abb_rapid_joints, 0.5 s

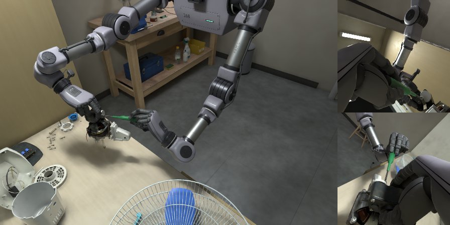R joints 72 -5 19 46 -100 -99, 630 -75 253, -5 19 -98, -32 93 19, 37, tips 16 12 125, 22 62 125, 5 66 125, -12 43 55, -28 40 51. L joints 22 -1 47 -55 89 40, 544 56 255, 49 -87 -4, 27 20 -94, 7, tips 17 -33 124, 21 -57 125, 5 -54 124, -12 -43 56, -28 -41 50. Torso joints 512. Base. Camera 889 581 797, -54 -53 -65, -67 74 -4
T_ROB_R: MoveAbsJ [71.7,-5.5,19.4,45.8,-100.4,-99.1], vmax, fine, tool0;
T_ROB_R: g_MoveTo 37.2;
T_ROB_R: Set_thumb [15.8,11.7,124.6];
T_ROB_R: Set_index [21.8,62.4,125.1];
T_ROB_R: Set_middle [5.0,65.5,124.7];
T_ROB_R: Set_ring [-11.8,42.9,55.5];
T_ROB_R: Set_little [-27.8,40.3,50.7];
T_ROB_L: MoveAbsJ [21.7,-0.6,46.6,-55.0,88.9,40.0], vmax, fine, tool0;
T_ROB_L: g_MoveTo 7.0;
T_ROB_L: Set_thumb [17.1,-33.4,123.6];
T_ROB_L: Set_index [21.3,-57.2,125.3];
T_ROB_L: Set_middle [5.0,-53.8,124.1];
T_ROB_L: Set_ring [-11.8,-42.6,55.8];
T_ROB_L: Set_little [-27.9,-40.7,50.5];
Set_torso [512.0];
Set_base [0.0,0.0,0.0];

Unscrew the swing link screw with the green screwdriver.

T_ROB_R: MoveAbsJ [72.2,-5.6,18.8,46.2,-99.9,-98.9], vmax, fine, tool0;
T_ROB_R: g_MoveTo 22.0;
T_ROB_R: Set_thumb [20.5,48.7,115.6];
T_ROB_R: Set_index [21.8,53.9,121.8];
T_ROB_R: Set_middle [5.0,54.2,119.6];
T_ROB_R: Set_ring [-11.6,42.2,56.0];
T_ROB_R: Set_little [-27.4,39.8,50.9];
T_ROB_L: MoveAbsJ [9.5,-6.1,64.3,-47.4,63.1,69.5], vmax, fine, tool0;
T_ROB_L: g_MoveTo 0.0;
T_ROB_L: Set_thumb [22.7,-61.5,111.3];
T_ROB_L: Set_index [20.4,-40.6,118.4];
T_ROB_L: Set_middle [5.0,-42.3,117.6];
T_ROB_L: Set_ring [-11.6,-42.3,56.1];
T_ROB_L: Set_little [-27.6,-40.4,50.4];
Set_base [0.0,-0.1,0.0];
